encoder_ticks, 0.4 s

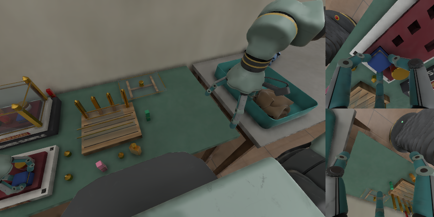R joints -21 112 28 138 -100 93 118, 299 -340 274, 0 0 -100, 0 100 0, 142, tips 0 -82 147, 71 41 147, -71 41 147. L joints 100 74 -125 115 -120 77 94, 379 413 82, 1 -1 -100, 28 96 -1, 44, tips 0 30 146, 27 -15 146, -26 -15 146. Torso joints 405. Base. Camera 93 -26 634, 58 -21 -79, -34 -94 0
1805,3322,2364,3620,905,3110,3386,142,0,-82,147,71,41,147,-71,41,147,3189,2889,627,3351,686,2921,3116,44,0,30,146,27,-15,146,-26,-15,146,405,0,0,2048

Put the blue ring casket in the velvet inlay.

1804,3322,2364,3619,905,3110,3386,142,0,-82,147,71,41,147,-71,41,147,3170,2883,626,3342,684,2899,3125,30,0,17,141,8,-8,139,-7,-5,138,405,0,0,2048
